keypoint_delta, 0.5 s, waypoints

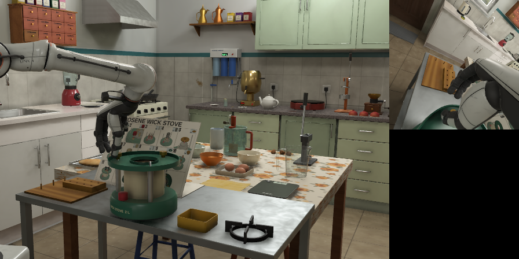R -280 279 1348, -6 99 8, -66 -10 74, 41, tips 24 32 177, 34 94 178, 9 94 178, -14 56 89, -30 56 82. Base. Camera 483, 0 15 99, 100 -1 0

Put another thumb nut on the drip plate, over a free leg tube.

R502495486496499504504500495t497507500i500500500m500500500r500501504l501500502 B500500500
